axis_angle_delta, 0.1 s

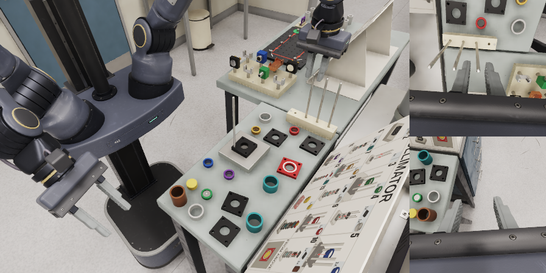R 510 -216 177, 60 22 -77, 35 -94 0, 48. L 538 391 191, -1 0 -100, -99 -11 1, 22. Base. Camera 834 -220 630, -56 41 -72, 67 74 -9

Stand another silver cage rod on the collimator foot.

left position: 0.2 0.0 -1.8; rotation: 0.26 -0.87 -0.41 0.1
base: 0.0 0.0 0.0
